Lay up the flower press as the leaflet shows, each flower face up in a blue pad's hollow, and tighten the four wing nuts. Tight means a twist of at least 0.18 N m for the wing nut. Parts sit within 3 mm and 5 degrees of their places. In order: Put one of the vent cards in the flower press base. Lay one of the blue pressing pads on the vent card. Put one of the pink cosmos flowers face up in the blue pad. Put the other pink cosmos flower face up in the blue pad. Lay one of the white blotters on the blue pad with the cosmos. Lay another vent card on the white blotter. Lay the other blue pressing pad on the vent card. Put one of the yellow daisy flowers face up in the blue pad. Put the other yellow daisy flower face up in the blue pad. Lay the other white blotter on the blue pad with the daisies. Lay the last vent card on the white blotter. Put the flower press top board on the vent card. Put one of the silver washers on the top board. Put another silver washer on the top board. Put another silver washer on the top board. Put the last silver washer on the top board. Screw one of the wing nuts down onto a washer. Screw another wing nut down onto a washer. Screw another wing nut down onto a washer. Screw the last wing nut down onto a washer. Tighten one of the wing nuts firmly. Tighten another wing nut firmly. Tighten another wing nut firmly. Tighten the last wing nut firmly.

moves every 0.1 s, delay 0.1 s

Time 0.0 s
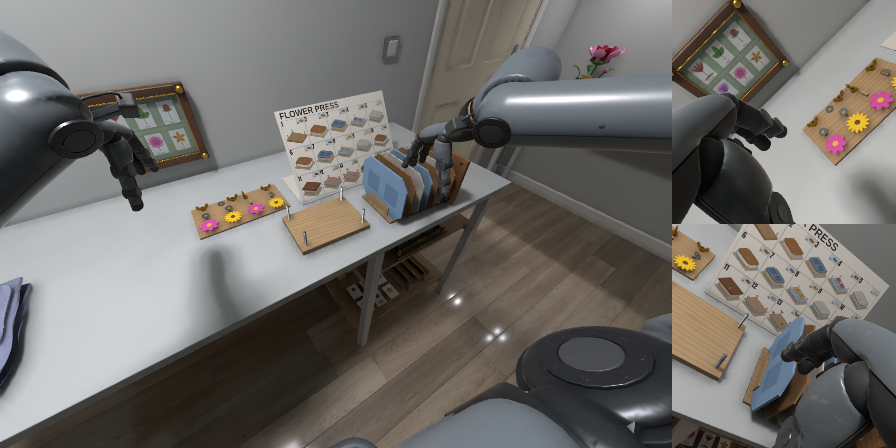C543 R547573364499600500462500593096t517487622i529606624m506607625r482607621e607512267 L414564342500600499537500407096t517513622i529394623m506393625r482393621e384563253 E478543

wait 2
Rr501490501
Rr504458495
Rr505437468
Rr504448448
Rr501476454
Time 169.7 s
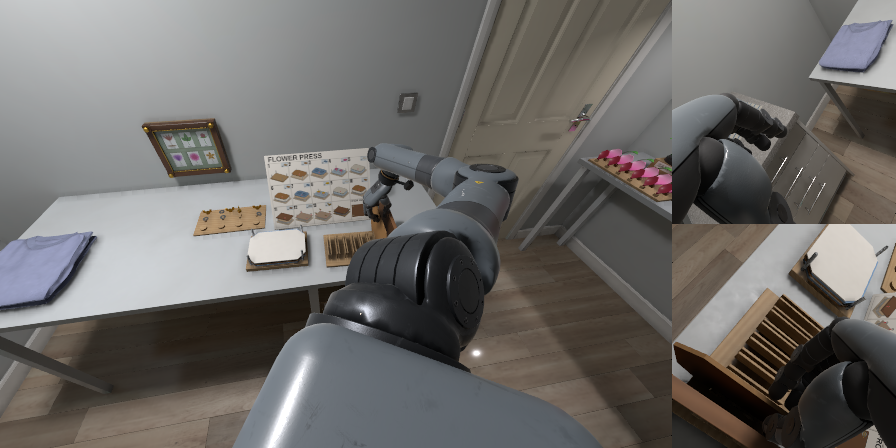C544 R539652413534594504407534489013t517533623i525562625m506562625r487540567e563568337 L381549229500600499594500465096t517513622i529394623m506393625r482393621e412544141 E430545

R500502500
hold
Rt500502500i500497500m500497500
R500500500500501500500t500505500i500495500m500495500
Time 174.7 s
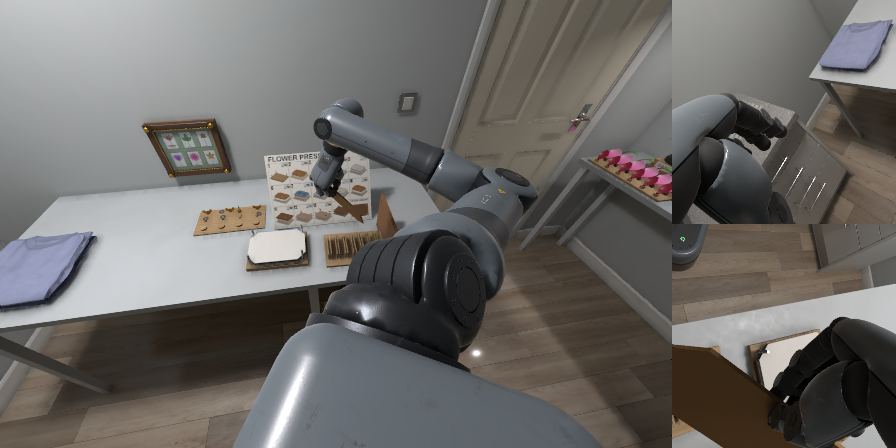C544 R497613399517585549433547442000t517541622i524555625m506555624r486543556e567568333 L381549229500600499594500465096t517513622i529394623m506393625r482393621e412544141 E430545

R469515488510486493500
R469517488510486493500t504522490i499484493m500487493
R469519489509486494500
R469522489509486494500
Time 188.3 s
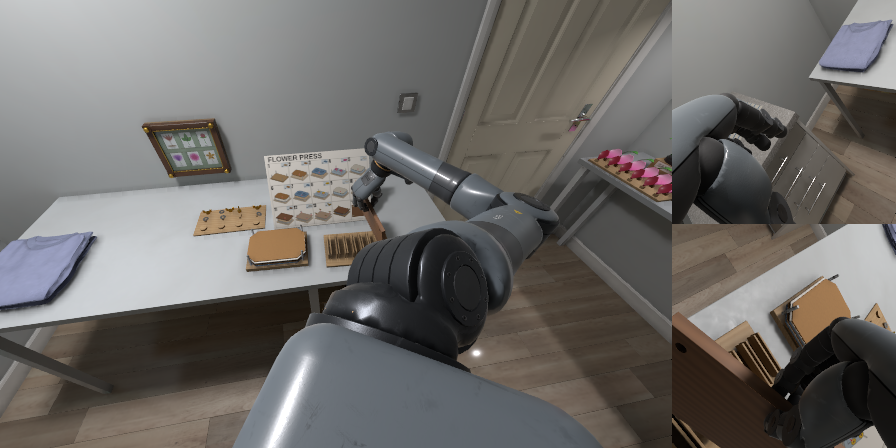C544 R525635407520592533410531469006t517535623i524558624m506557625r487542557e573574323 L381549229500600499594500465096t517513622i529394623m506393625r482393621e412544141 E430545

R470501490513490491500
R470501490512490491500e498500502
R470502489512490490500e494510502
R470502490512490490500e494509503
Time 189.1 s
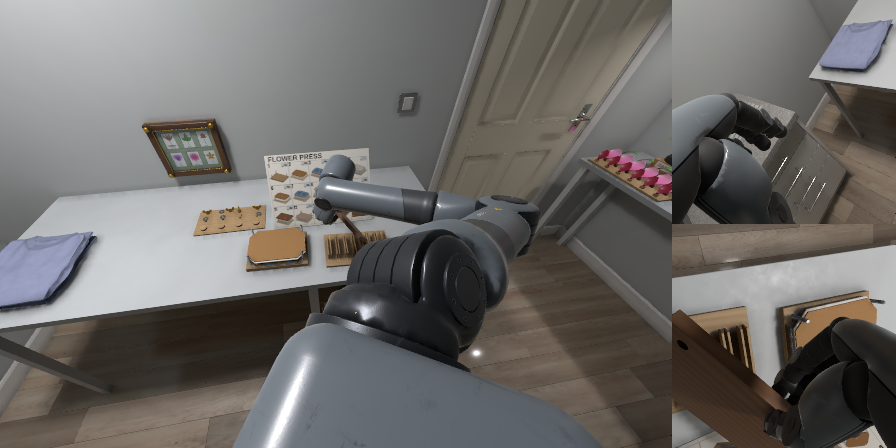C544 R499637400527565571435567464006t517535623i524558624m506557624r487542557e571576326 L381549229500600499594500465096t517513622i529394623m506393625r482393621e412544141 E430545

R472506490512490490500
R471506491513490491500
R471507491513490491500
R472508491513490491500
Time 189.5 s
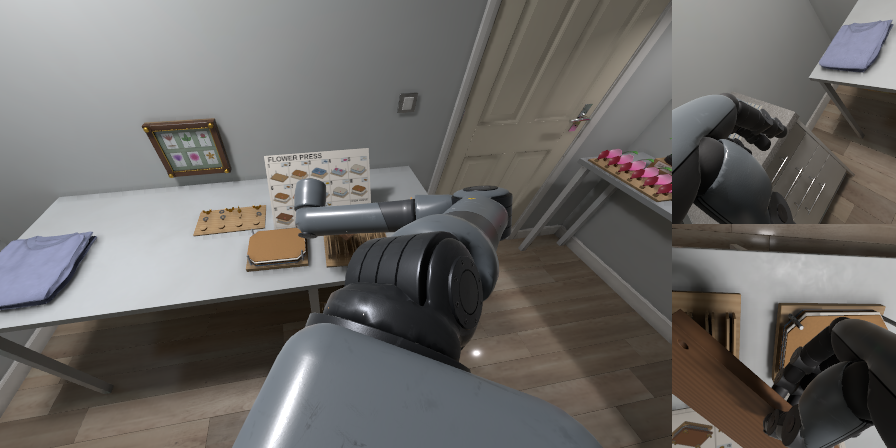C544 R486640397524547585451581469006t517534623i524557624m506557624r487542557e564576333 L381549229500600499594500465096t517513622i529394623m506393625r482393621e412544140 E430545

R472508491513490491500
R472509491512490491500
R472509491512491490500t502528488i499487495r500501499
R472509491513491490500
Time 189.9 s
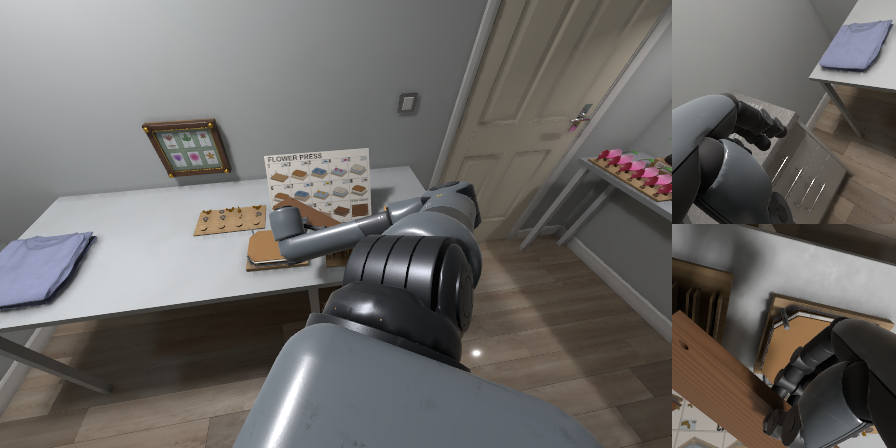C544 R473643393516527595468592479006t517534623i524557624m506556624r487542557e554579339 L381549229500600499594500465096t517513622i529394623m506393625r482393621e412544141 E430545

R472509491513490491500
R472509491512490491500
R472509492512490491500
R472509492512490490500
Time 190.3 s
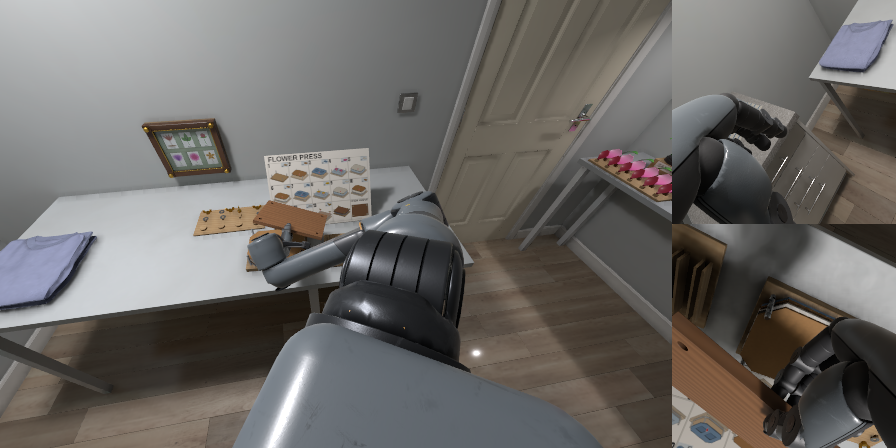C544 R460647390504507600484598493006t517534624i524557624m506556624r486543556e542587342 L381549229500600499594500465096t517513622i529394623m506393625r482393621e412544140 E430545

R474511492512490490500
R477521493511491492500
R482530494508493494500
R490530496505496497500
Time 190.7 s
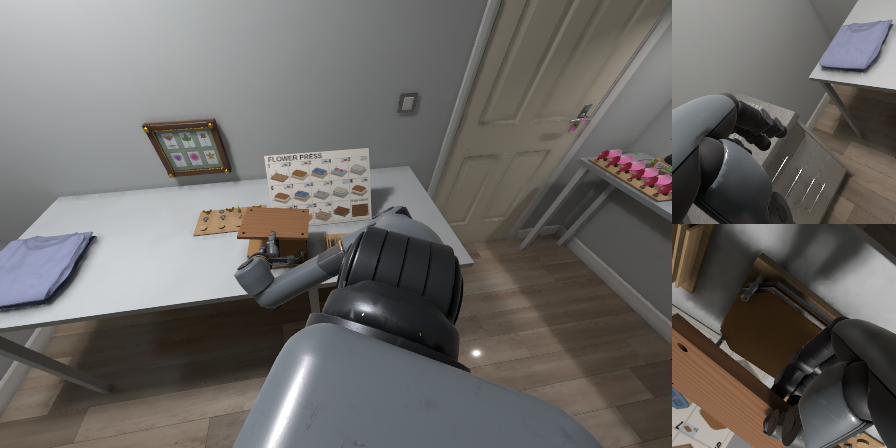C544 R448654387490491599497600509006t517534624i524557624m506556624r486543556e530596341 L381549229500600499594500465096t517513622i529394623m506393625r482393621e412544141 E430545

R497525498
R501514499
hold
hold
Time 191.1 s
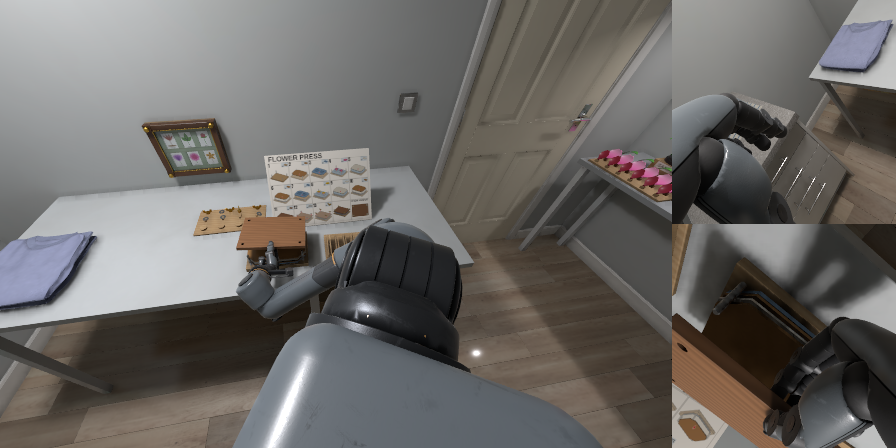C544 R446663386488489599499599511006t517534624i524557624m506556624r486543556e525601337 L381549229500600499594499465096t517513622i529394623m506393625r482393621e412544140 E430545

hold
R500499500
hold
R501502501501499499500
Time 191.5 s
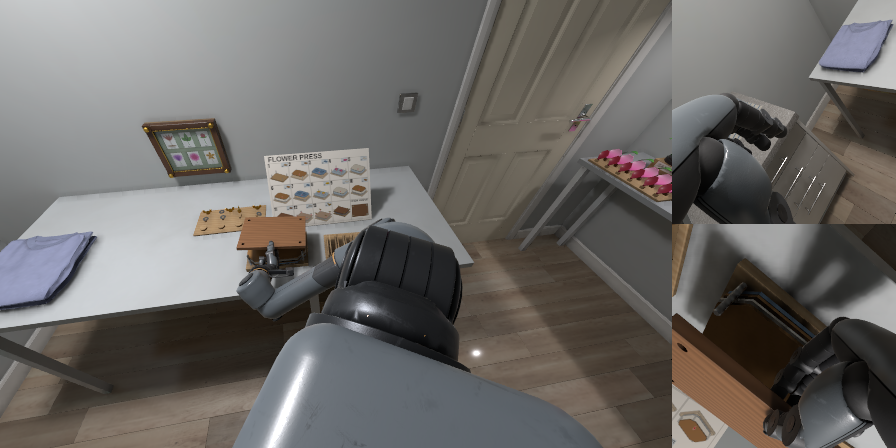C544 R447663386488489599498599511006t517534624i524557624m506556624r486543556e525601337 L381549229500600499594499465096t517513622i529394623m506393625r482393621e412544141 E430545

R502508501501498496500
R502511501501498496500
R500511501501498497500
R500508500
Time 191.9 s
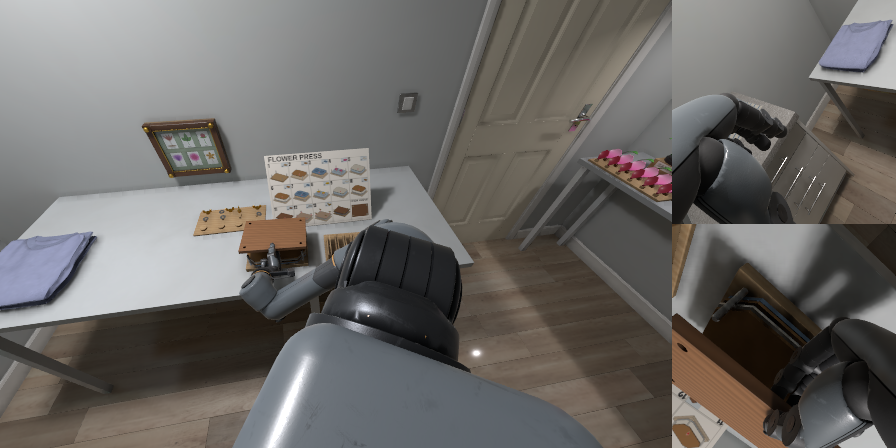C544 R447667387485489598503599511006t517534624i524557624m506556624r486543556e524602337 L381549229500600499594499465096t517513622i529394623m506393625r482393621e412544140 E430545

R500504499
hold
hold
R500500499
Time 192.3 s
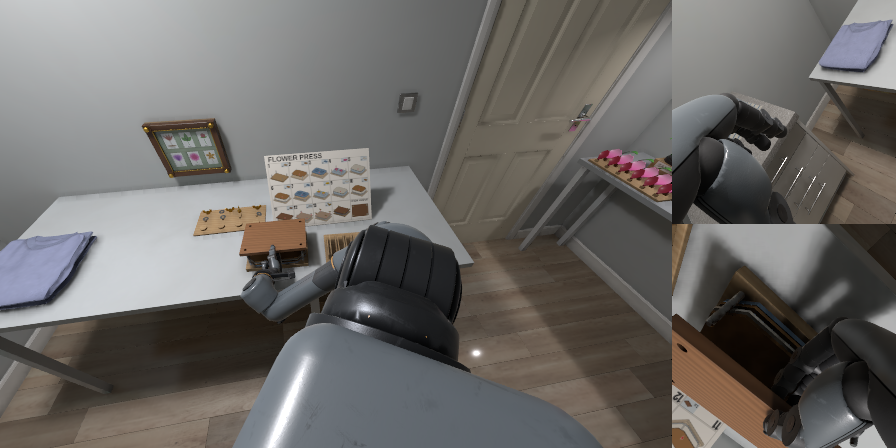C544 R447669386484489598504599512006t517534624i524557624m506556624r486543556e523603336 L381549229500600499594499465096t517513622i529394623m506393625r482393621e412544141 E430545

R500502499
R500503499
R500503500
R501502501
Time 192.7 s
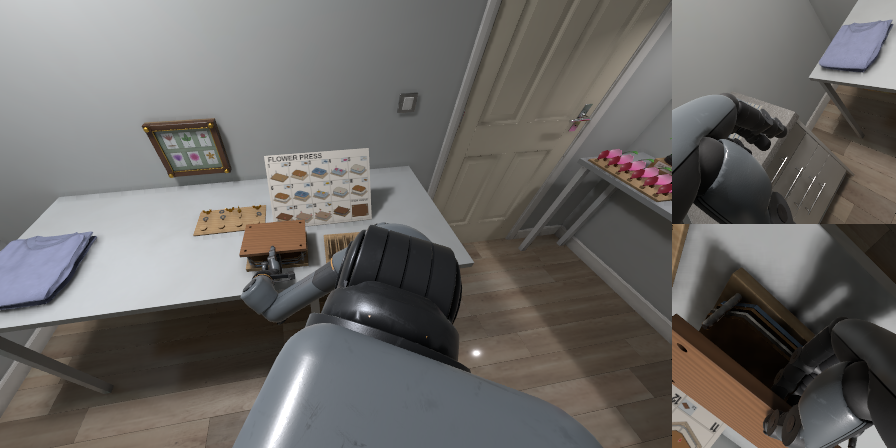C544 R447670386484489598504599511006t517534624i524557624m506556624r486543556e523603336 L381549229500600499594499465096t517513622i529394623m506393625r482393621e412544140 E430545

R501502502
R500503501
R500504499500500500500
R501502498497501500500
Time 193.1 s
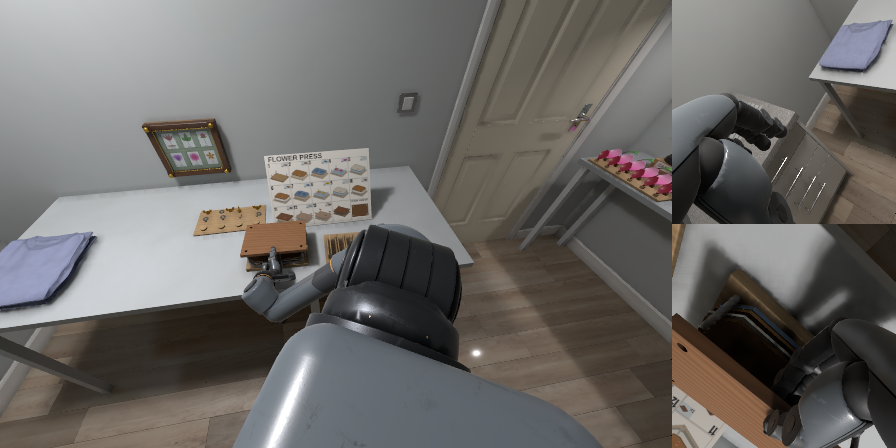C544 R447672387484489598504599511006t517534624i524557624m506556624r486543556e522604335 L381549229500600499594500465096t517513622i529394623m506393625r482393621e412544140 E430545

R501500499495501500500
R500499500493500499500
R500499499492500499500
R500499499492500499500
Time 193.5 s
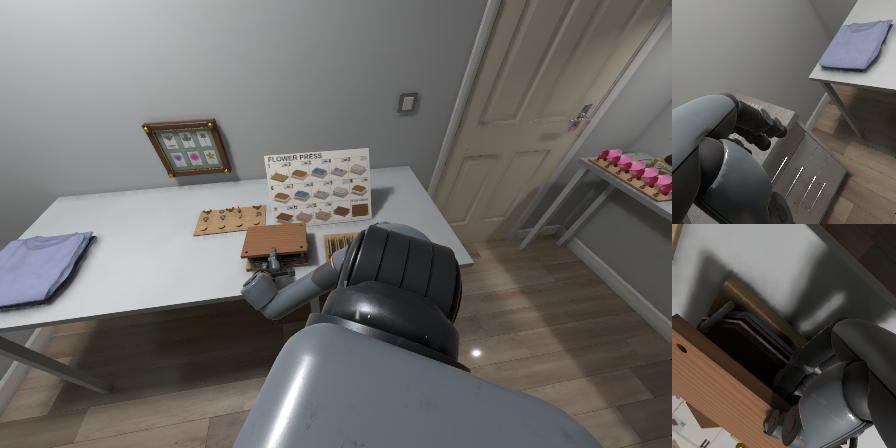C544 R447673387485499599505600502006t517534624i524557624m506556624r486543556e523603336 L381549229500600499594499465096t517513622i529394623m506393625r482393621e412544140 E430545

R500499499491500499500
R500498499491500499500
R500499499491500499500
R501499499491500499500
